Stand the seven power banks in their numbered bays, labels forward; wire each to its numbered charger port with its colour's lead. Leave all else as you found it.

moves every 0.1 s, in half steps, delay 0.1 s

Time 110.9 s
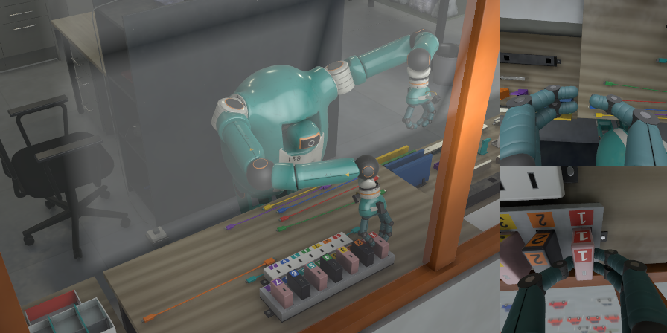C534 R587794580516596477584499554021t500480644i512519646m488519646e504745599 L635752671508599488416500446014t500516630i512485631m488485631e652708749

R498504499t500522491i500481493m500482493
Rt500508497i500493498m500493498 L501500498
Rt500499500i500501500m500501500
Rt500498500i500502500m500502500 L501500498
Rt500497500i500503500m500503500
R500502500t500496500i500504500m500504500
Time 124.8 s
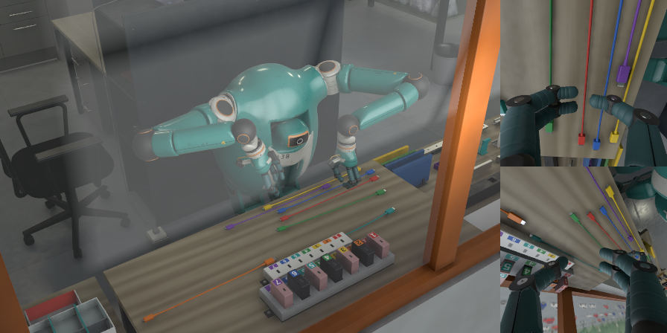C534 R515765613539591516513478597046t500468645i512531647m488531647e419727617 L575802664500600500446500584014t500516629i512485630m488485630e637729702

hold
hold
hold
hold
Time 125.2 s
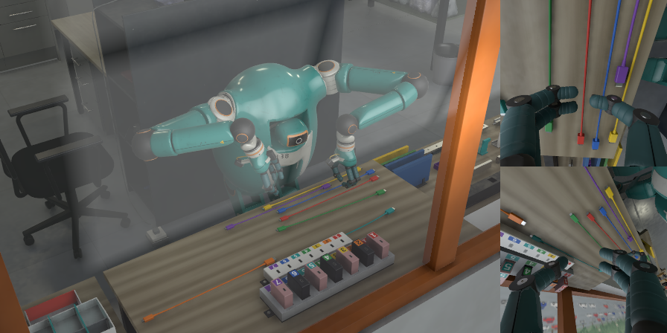C534 R514764614539591515513478597046t500468645i512531647m488531647e419727617 L575802664500600500446500584014t500516629i512485630m488485630e637729702

hold
hold
hold
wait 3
L500510500
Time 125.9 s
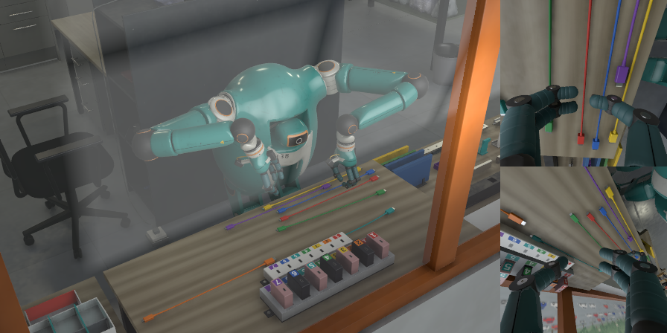C534 R514764614539591515513478597046t500468645i512531647m488531647e419727617 L574802664500600500446500584014t500516629i512485630m488485630e637729702

L500520500
L500534500
L501544498
L501546498
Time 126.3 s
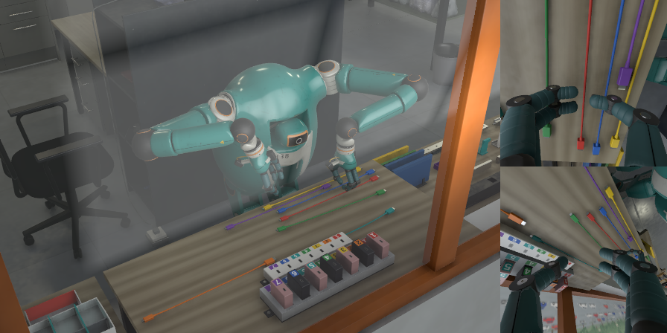C534 R514764614539591515513478597046t500468645i512531647m488531647e419727617 L575807664500600500446500584014t500516629i512485630m488485630e637733702

L500540500
L500528500
L500518500
L500518500i500500501m500500501
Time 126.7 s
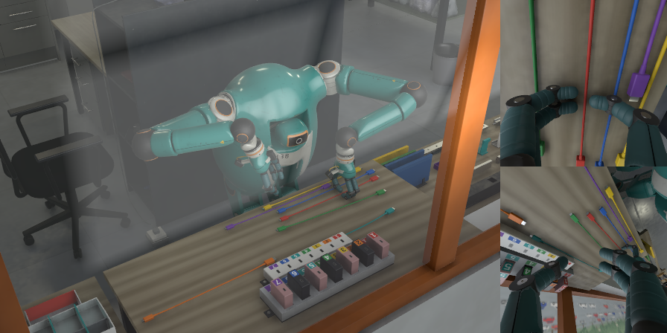C534 R514764614539591515513478597046t500468645i512531647m488531647e419727617 L575814664500600500446500584014t500516629i512485630m488485630e636737701

L500518500i500499501m500499501
L500518500t500499501i500501501m500501501
Lt500498501
Lt500498501i500501501m500501501
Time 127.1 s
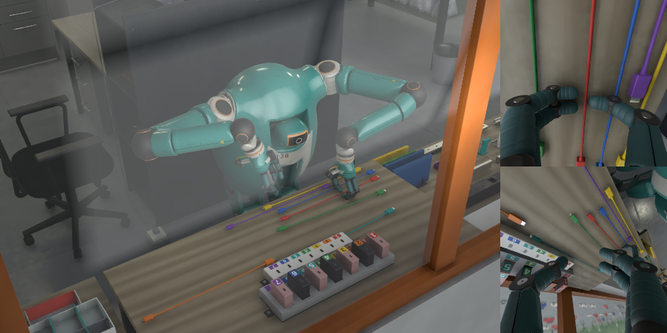C534 R514765614539591515513478597046t500468645i512531647m488531647e419728617 L575814664500600499446501584013t500516627i512485629m488485629e636737701

hold
hold
L499512502
L498506504
hold
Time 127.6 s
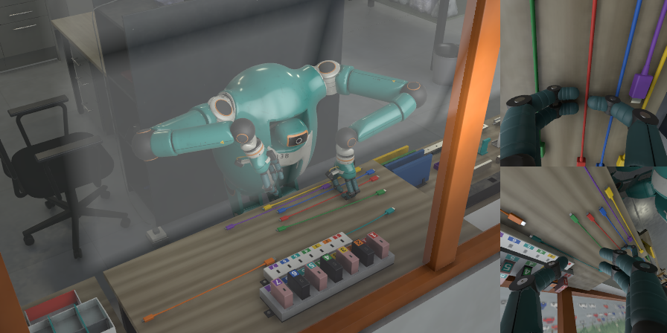C534 R514765614539591515513478597046t500468645i512531647m488531647e419728617 L575814664500600499446501584010t500514627i512486628m488486628e636737701

L499506502t500500501
Li500501501m500501501
hold
Lt500499501
hold
Lt500498500i500502500m500502500
L499506502t500495498i500505499m500505499
L499502502t500491495i500508497m500508497
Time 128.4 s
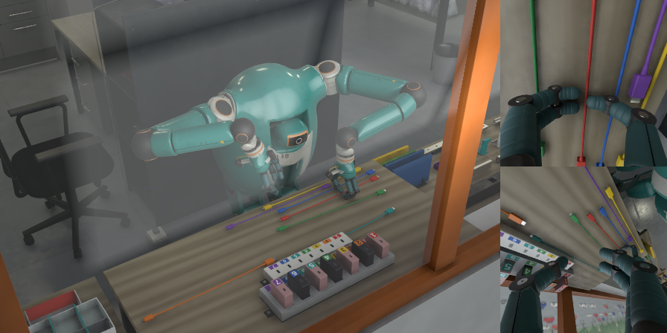C534 R514764614539591515513478597046t500468645i512531647m488531647e419727617 L575814664500600499446501584007t500512627i512488629m488488629e636737701

L499498502t500491495i500508497m500508497
L499490502t500493497i500507498m500507498
L500482500t500494498
L500474500t500493497i500506498m500507498
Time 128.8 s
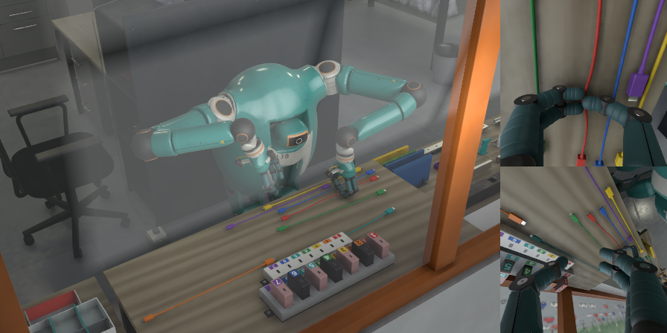C534 R514764614539591515513478597046t500468645i512531647m488531647e419727617 L574813664500600500446500584000t500507625i512493628m488493628e636736701

L500460500t500492496i500507497m500507497
L500448500t500492496i500508497m500508497
L499438502m500508496e501456507
L499430502502498501500t500491495i500508496e498452508
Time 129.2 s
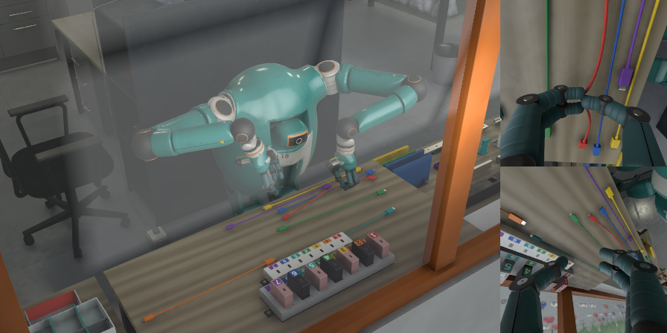C534 R514764614539591515513478597046t500468645i512531647m488531647e419727617 L574803664500600500446500584000t500506627i512494629m488494629e637731702

L500428500501496503500i500508495m500509495e500456513
L500426500500494504500e502458519
R503502499 L502424501502492505500t500491494i500509495e503460521
R505502498 L500420500501490507500e504460524
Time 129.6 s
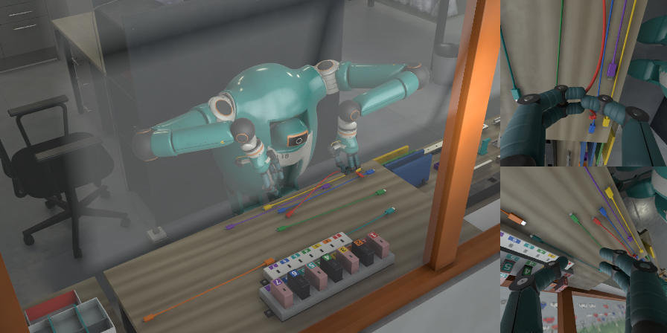C534 R514764614539591515513478597046t500468645i512531647m488531647e419727617 L574784664497600500442499581000t500505627i512494629m488495630e637719706

R513506500 L500428500502490510500m500509495
R521508499 L502434501502488510500t500490494
R526508497 L501440498502484510500i500509495
R527508495 L499446497501482512500
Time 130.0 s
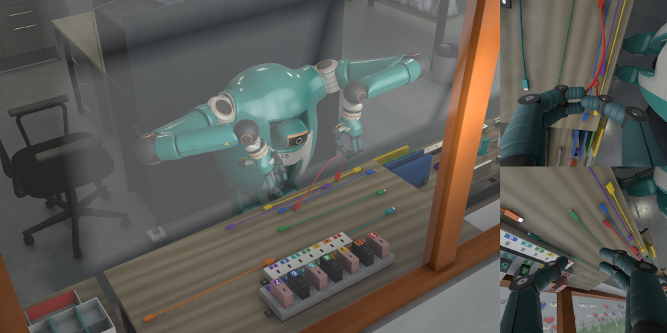C534 R517765614539591515513478597046t500468645i512531647m488531647e422729615 L575771664491600500436494577000t500505628i512494630m488495630e638714710

R527508495 L496448494502480514500t500490493i500510494m500510494
R526508497 L495450488501478516500
R526508497 L489452481502476519500e499484511
R526508497 L484452474501472521500
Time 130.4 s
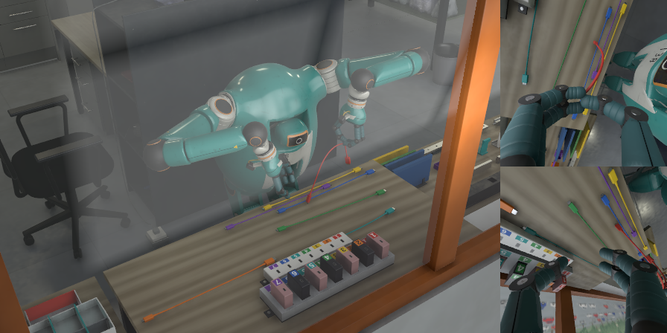C534 R523767613539591515513478597046t500468645i512531647m488531647e428733611 L573759662480598498425486565000t500505628i512495630m488495630e638711714

R520506496 L479454470502468523500
R513504497 L473454464501464525500
R507502499 L469456458502460528500
R502500501 L466456452501458530500
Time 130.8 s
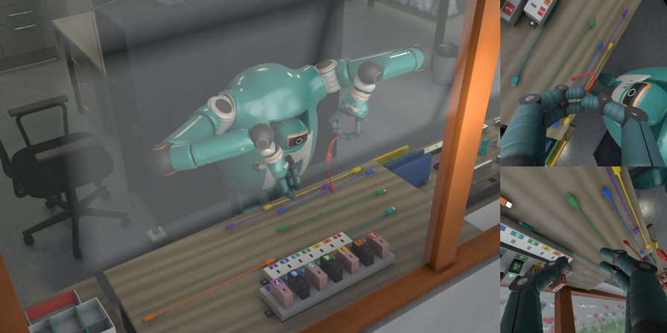C534 R527768612539591515513478597046t500468645i512531647m488531647e432735608 L568749655464593492415471544000t500505628i512495630m488495630e637708714

L463458448502458532500
L461458447502458532500
R500500500501500498500 L465462449501458530500
L469466455501462525500e492488494
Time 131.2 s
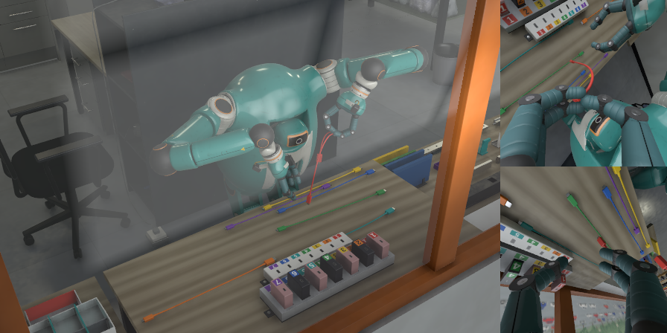C534 R527768612539591515513478597046t500468645i512531647m488531647e432735608 L559739643448583479415450515000t500505628i512495630m488495630e636708711

L472472462500468522500e493488496
L478476469500474518500e492490494
L483482476502480514500e496494496
L486486479501484512500e496494498
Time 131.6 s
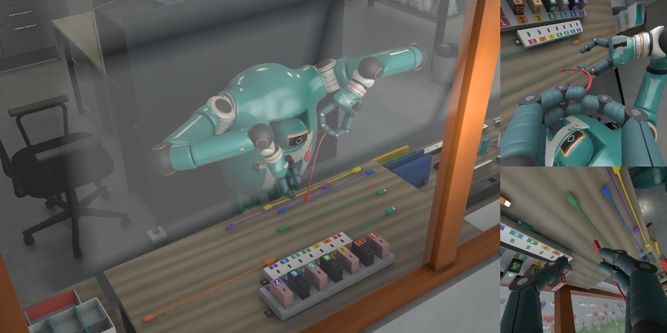C534 R527768612540590516513478597046t500468645i512531647m488531647e432735608 L553732634441574466423436495000t500505628i512495630m488495630e634705710

R500500500 L491490487498488508500
L495492493497494505500
hold
L498500499
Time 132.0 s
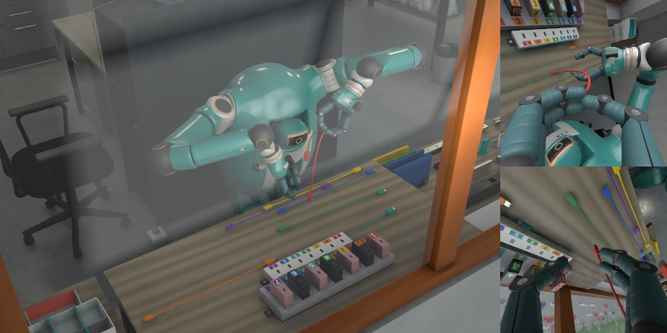C534 R527768612540590516513478597046t500468645i512531647m488531647e432735608 L552731632440571462427433491000t500505628i512495630m488495630e633704710

hold
hold
hold
B503499500
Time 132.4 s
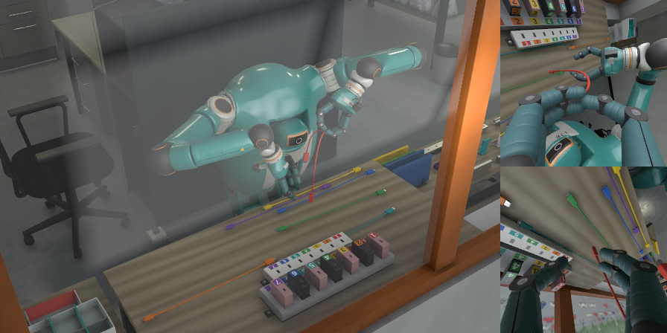C534 R527768612540590516513478597046t500468645i512531647m488531647e432735608 L552731632440571462427433491000t500505628i512495630m488495630e633704709

B512494500
B522489500
B527487500
B521490500
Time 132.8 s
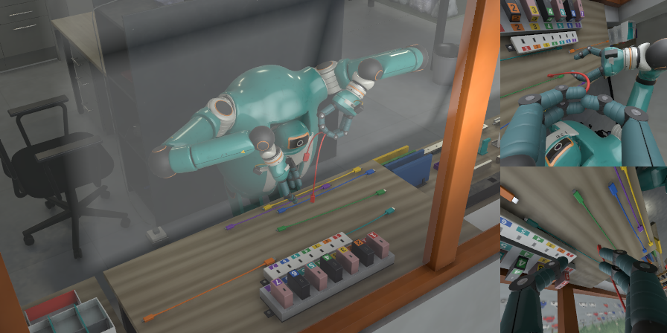C534 R528768606540590515513478597046t500468645i512531647m488531647e433735603 L552730625440571462426433491000t500505628i512495630m488495630e634704704

hold
hold
hold
hold
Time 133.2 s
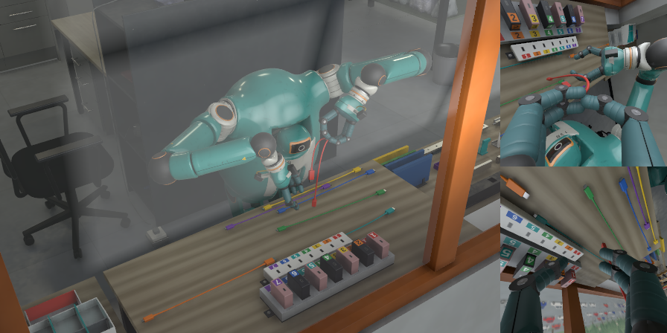C534 R528768601540590516513478597046t500468645i512531647m488531647e433735597 L553730621440571462426433491000t500505628i512495630m488495630e635704698

hold
hold
hold
hold
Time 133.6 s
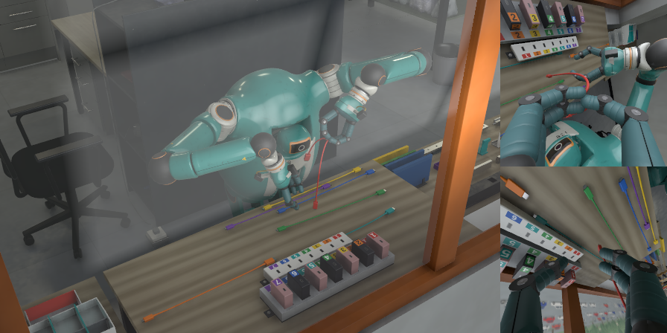C534 R529769601540590516513477597046t500468645i512531647m488531647e433735597 L553731620440571463427433491000t500505628i512495630m488495630e635704698

hold
hold
hold
hold
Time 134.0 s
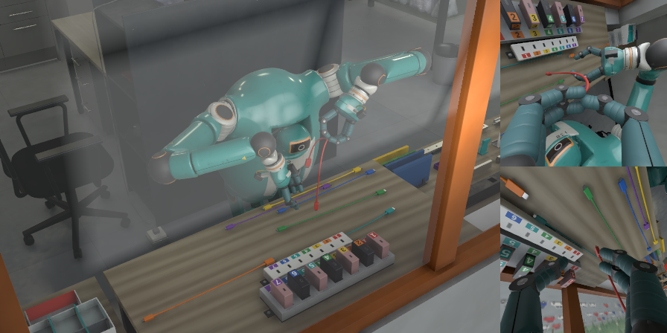C534 R528768601540590516513478597046t500468645i512531647m488531647e433735597 L553731621440571462427433491000t500505628i512495630m488495630e635704698

hold
hold
hold
hold
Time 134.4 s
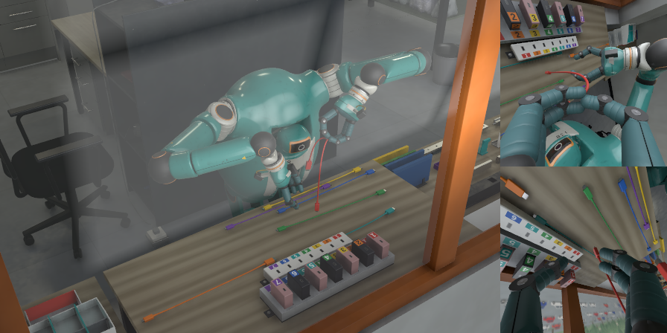C534 R528768601540590516513478597046t500468645i512531647m488531647e433735597 L553731621440571462427433491000t500505628i512495630m488495630e635704698

hold
hold
hold
hold
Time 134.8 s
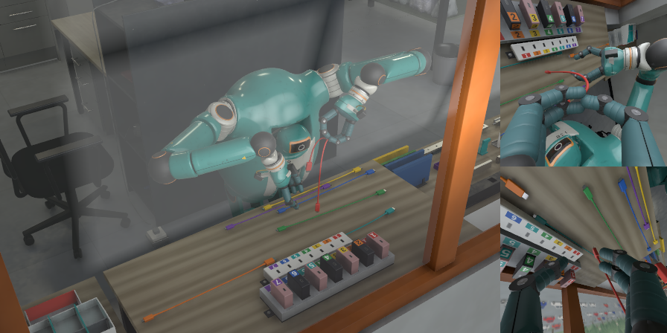C534 R528768601540590516513478597046t500468645i512531647m488531647e433735597 L553731621440571462427433491000t500505628i512495630m488495630e635704698

hold
hold
hold
hold
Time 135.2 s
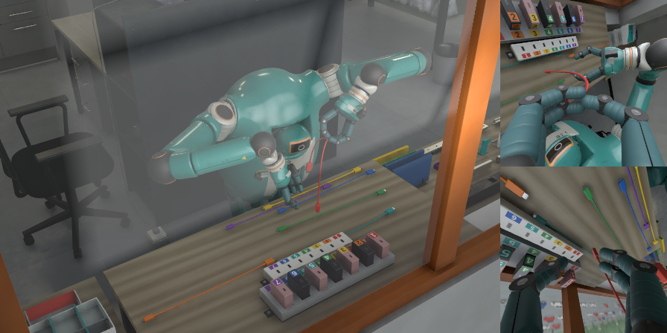C534 R528768601540590516513478597046t500468645i512531647m488531647e433735597 L553731621440571462427433491000t500505628i512495630m488495630e635704698

hold
R502502505500504500500
R506506510501508498500
R512512517502516496500
R515518523503524495500
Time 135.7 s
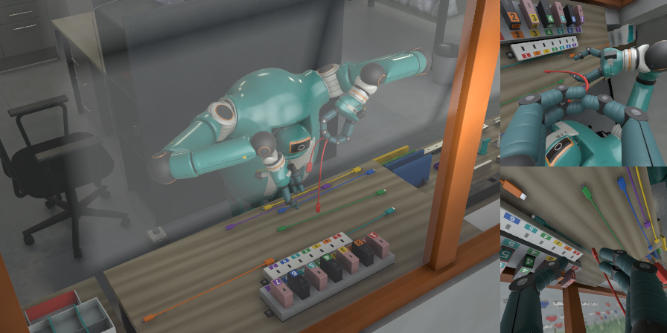C534 R529769602541590515516477596046t500468645i512531647m488531647e433735597 L553731621440571462427433491000t500505628i512495630m488495630e635704698

R519524529503528495500
R522528531503532495500
R525528530503532495500
R527526527503528495500
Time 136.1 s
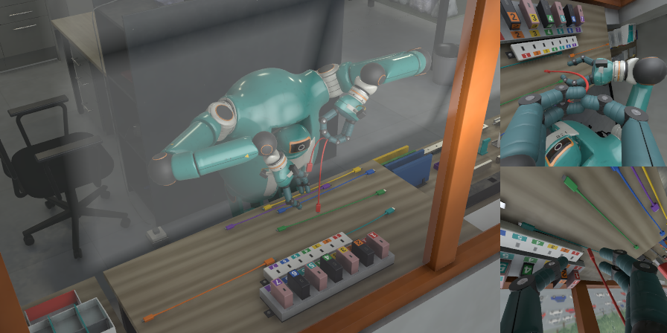C534 R533774608546588507535475590046t500468645i512531647m488531647e433737597 L553731621440571462427433491000t500505628i512495630m488495630e635704698

R532528520503520495500
R538528512502514496500
R538526503
R535522497500502500500
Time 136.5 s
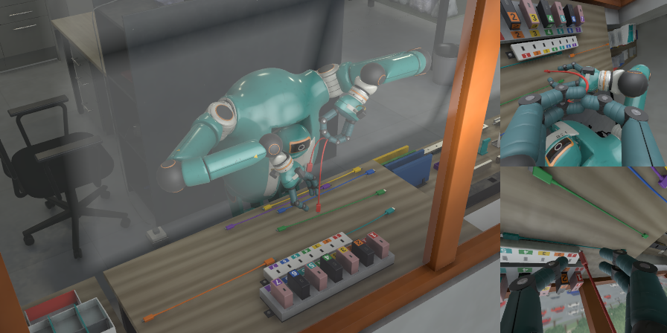C534 R541780612550587500548472583046t500468645i512531647m488531647e440742594 L553731621440571462426433491000t500505628i512495630m488495630e635704698

R527516495
R515510496
R505504498
hold
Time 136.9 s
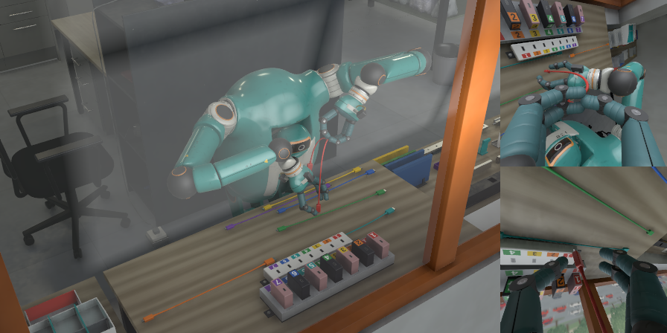C534 R547784612550587500549472583046t500468645i512531647m488531647e447746592 L553731621440571462426433491000t500505628i512495630m488495630e635704698

hold
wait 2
R501500498500502500500t500508500i500491500m500492500
R503502495497506501500t500512500i500488500m500488500
R502502492496508500500t500509500i500491500m500492500
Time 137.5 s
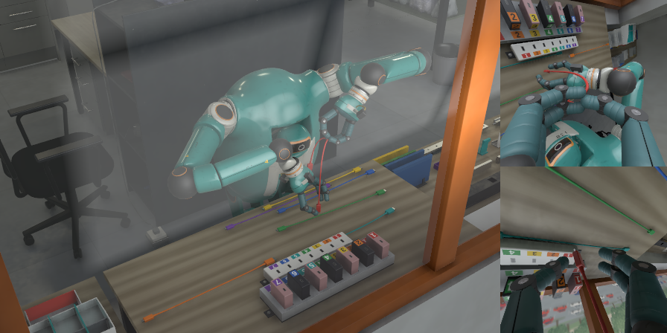C534 R547784611550587499550472582039t500472646i512528647m488528647e447746592 L553731621440571462427433491000t500505628i512495630m488495630e635704698

R501500494497506501500t500511497i500491498m500491498
Rt500503500i500497500m500497500
R501500498t500510497i500492498m500492498
Rt500520491i500484494m500484494
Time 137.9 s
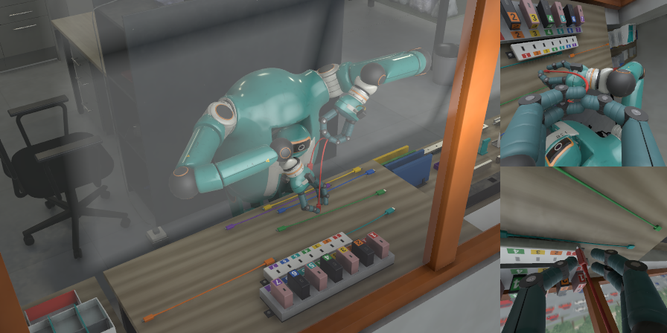C534 R547784610549587496553474581019t500482644i512518646m488519646e448746592 L553731621440571462427433491000t500505628i512495630m488495630e635704698

Rt500502501i500496500m500497500
Rt500498503i500500502m500500502
Rt500490505i500505503m500503504
Ri500504501m500499502
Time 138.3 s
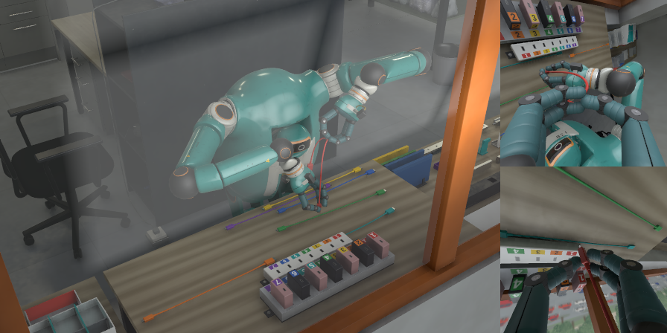C534 R547784610549587496553474581010t500487645i512514646m488513646e448746592 L553731621440571462427433491000t500505628i512495630m488495630e635704698

Rm500496500
Rm500495500
Rm500495500
Rm500495500
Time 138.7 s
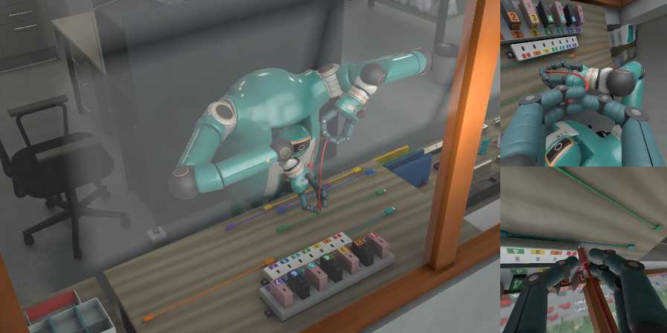C534 R547784610549587496553474581013t500483646i512517647m488509647e448746592 L553731621440571462427433491000t500505628i512495630m488495630e635704698

Rt500508497i500495498m500495498
Rt500523489i500482493m500484492
Rt500505500i500496500m500498500
Rt500496503i500503502m500503502
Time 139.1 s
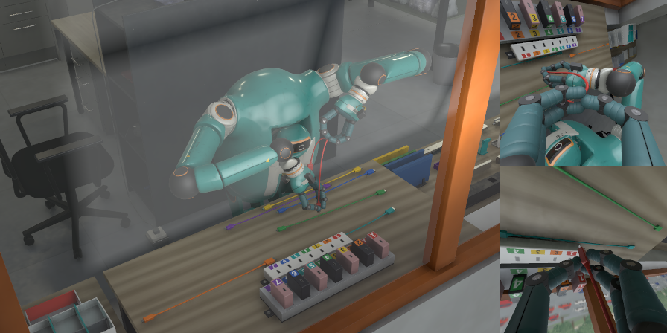C534 R547784610549587496553474581000t500493642i512511644m488500644e448746592 L553731621440571462427433491000t500505628i512495630m488495630e635704698

Rt500510496i500491497m500492497
Rt500527483i500477489m500478488
Rt500535474i500470483m500472481
Rt500532476m500475483
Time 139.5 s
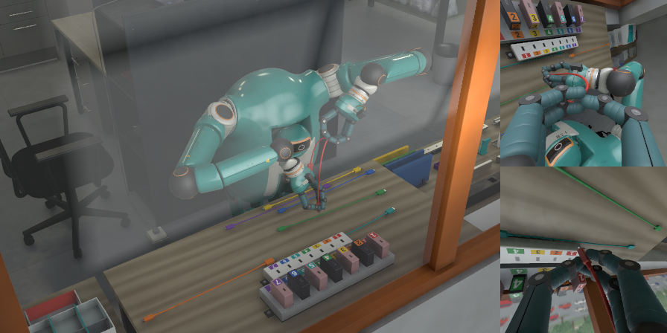C534 R547784610549587496553474581000t500495642i512511645m488497643e448746592 L553731621440571462427433491000t500505628i512495630m488495630e635704698

Rt500530477
Rt500528479m500481487
Rm500482487
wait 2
R505498498501504498500 L504498500
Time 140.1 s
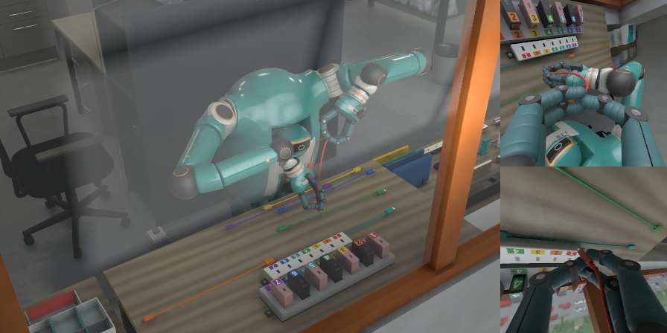C534 R547784610549587496553474581000t500496641i512511646m488492641e448746592 L553731621440571462427433491000t500505628i512495630m488495630e635704698

R510498494501506498500 L511498496500498500500
R518498487503510499500 L522500491500494500500
R528496480505516498500 L533504483500492500500
R538494472506522496500 L546504476500488500500
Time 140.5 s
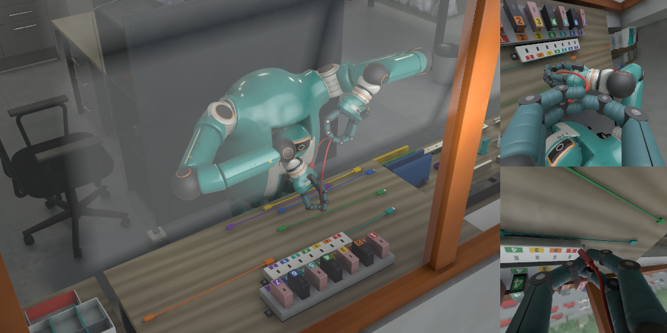C534 R550784608549587494558472577000t500496641i512511646m488492641e450746592 L556731619441571461427433489000t500505628i512495630m488495630e635705699

R546494467506528496500 L556504472500486500500
R552492463508532497500 L564504469500486500500
R557490461509534496500 L568506467500484500500
R558490460510536494500 L571506464500482500500
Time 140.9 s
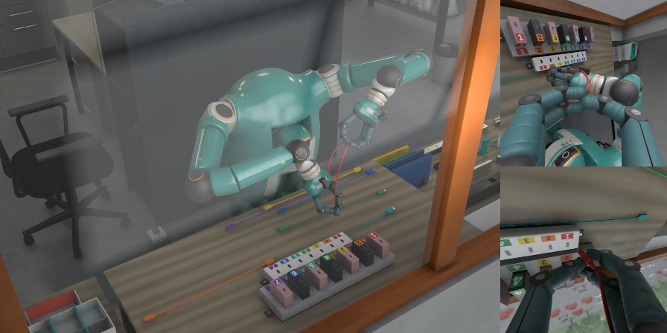C534 R561782600550586488572467561000t500496641i512511646m488492641e459748590 L569732613445571455428433481000t500505628i512495630m488495630e637707701

R558492460509536496500 L571506464500482500500
R558492460509536496500 L571506466500484500500e504502506
R556492459509534496500 L568508467500484500500
R553494461509532496500 L563512467500486500500
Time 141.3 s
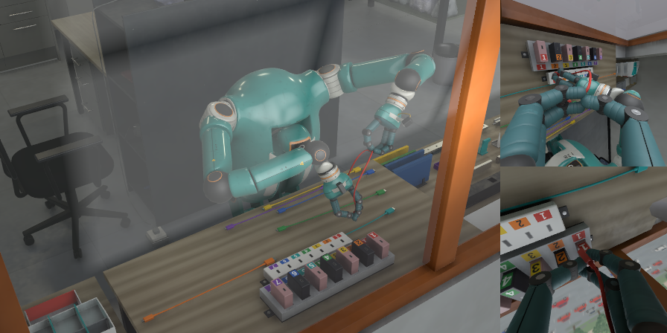C534 R574780591548586481584461536000t500496641i512511646m488492641e472748590 L585733605451571449431433472000t500505628i512495630m488495630e639708703

R549498464509530496500 L562520466500488500500
R542502465507528495500 L559530467500490500500
R537506467506526496500 L553534470498492499500
R528510471505522498500 L546540474
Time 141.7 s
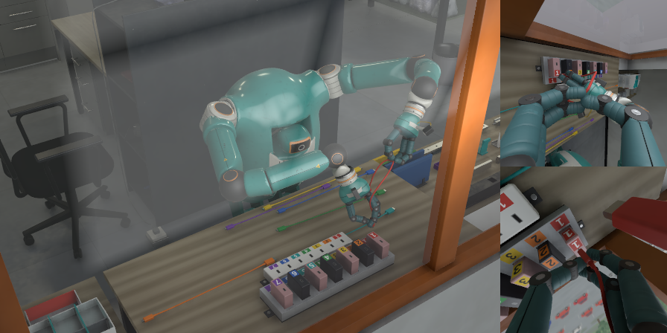C534 R584780583546586476589456514000t500496641i512511646m488492641e484749591 L599738598456571445434433466000t500505628i512495630m488495630e639712701

R521514477504516497500 L540542478
R513514482502512496500e512500504 L529536481
R509512487501510498500 L523528485
R504506491501506498500 L516518490
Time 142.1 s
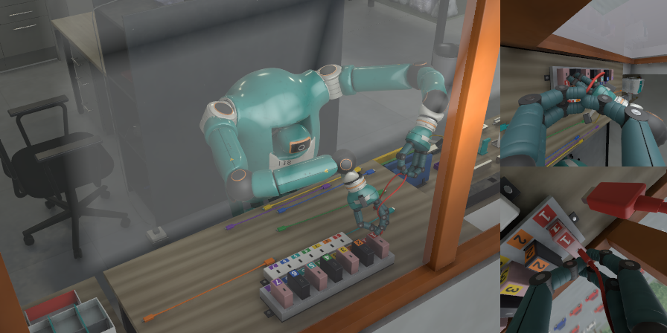C534 R588783577544586472589455501000t500496641i512511646m488492641e490749593 L607747593457571444434433466000t500505628i512495630m488495630e640718698

R503506495 L509514496
R502502496500502500500 L504504497
hold
hold
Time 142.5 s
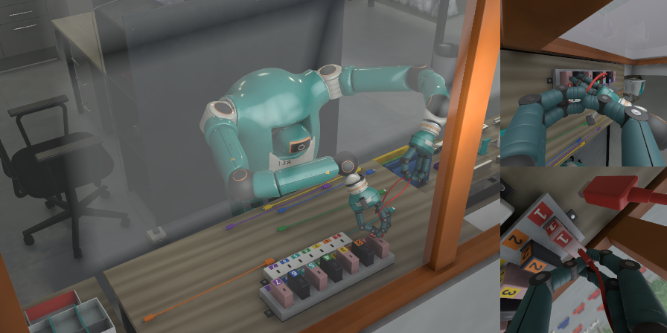C534 R589784577543586472589455500000t500496641i512511646m488492641e490749593 L609749592457571444434433466000t500505628i512495630m488495630e640719698

hold
hold
hold
hold
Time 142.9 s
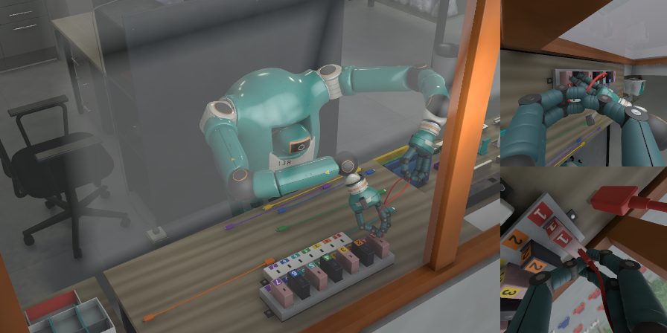C534 R589784577543586472589455500000t500496641i512511646m488492641e490749593 L609749592457571444434433466000t500505628i512495630m488495630e640719698

hold
hold
R499504497502498501500
R497506492
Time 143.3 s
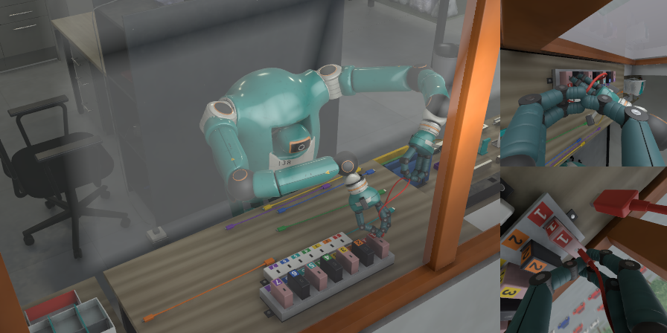C534 R589784577543586472589455500000t500496641i512511646m488492641e490749593 L609749592457571444434433466000t500505628i512495630m488495630e640719698

R497506492502498501500
R499506493502498501500
hold
hold
